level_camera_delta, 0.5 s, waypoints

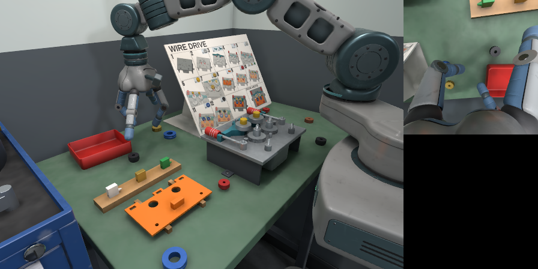R -166 284 647, 1 100 0, -100 1 8, 45, tips 0 -30 157, 124 0 138, 0 34 158, -124 0 138. Base. Camera 364, -1 45 89, 100 1 0

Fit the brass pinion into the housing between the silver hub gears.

R510523597501502501475t500506498i496500503m500488497r504500503 B500500500
